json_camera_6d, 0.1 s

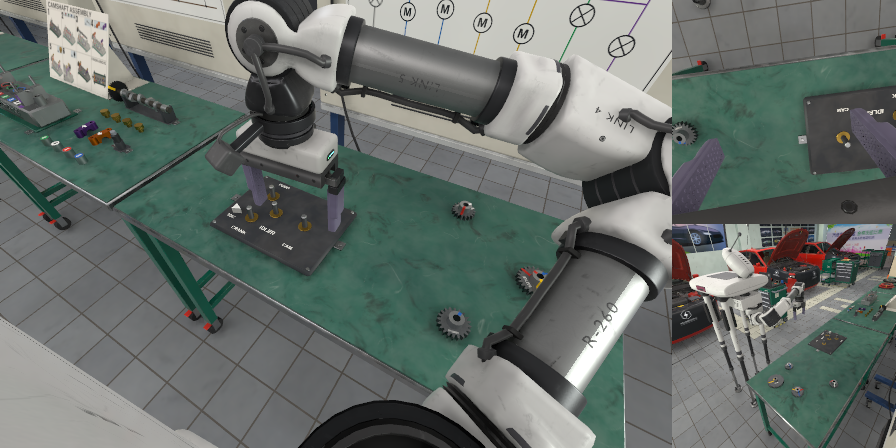R -57 -23 451, 0 68 74, -90 -31 29, 110. Base. Head 25 47. Camera 605, 0 -68 -74
{"arm": {"position": [-0.057, -0.023, 0.451], "rotation": [-0.427, 0.665, -0.613, -0.904, -0.314, 0.289], "gripper": 0.110}, "base": [0.000, 0.000, 0.000], "head": [0.440, 0.827]}

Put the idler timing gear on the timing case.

{"arm": {"position": [-0.057, -0.023, 0.451], "rotation": [-0.427, 0.665, -0.612, -0.904, -0.314, 0.289], "gripper": 0.110}, "base": [0.006, 0.015, -0.024], "head": [0.440, 0.827]}
